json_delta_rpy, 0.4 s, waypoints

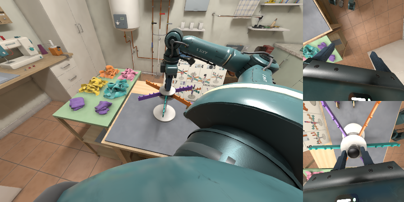R 358 -411 244, 0 0 -100, -72 69 0, 42. L 387 228 506, 0 0 -100, 0 100 0, 110. Base. Head -42 44. Camera 90 -55 549, 54 -48 -69, -67 -74 0

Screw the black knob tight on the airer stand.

{"right": {"rotation": {"roll": 0.0, "pitch": 0.0, "yaw": 16.7}}, "base": {"forward": 0.1, "left": 0.1, "turn_left": 0.0}, "head": {"pan": 0.1, "tilt": 0.0}}
